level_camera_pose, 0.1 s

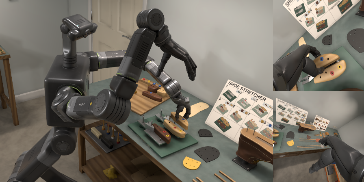R 161 444 969, 0 100 0, 100 0 5, 96, tips 15 -12 123, 21 106 124, 4 106 125, -13 107 122, -28 104 102. L 300 912 1402, -10 99 -6, -82 -12 -55, 39, tips 15 -20 124, 24 -74 125, 7 -74 125, -10 -42 56, -22 -42 51. Base. Camera 1022, 3 47 88, 100 -6 0
R540611492500600500600500505096t500500500i500500500m500500500r500500500l500500500 L575728600490599494418488445039t500500500i500500500m500500500r500500500l500500500 B500500500

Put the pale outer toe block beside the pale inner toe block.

L575728601490599494418488445025t502474493i498514497m499514496
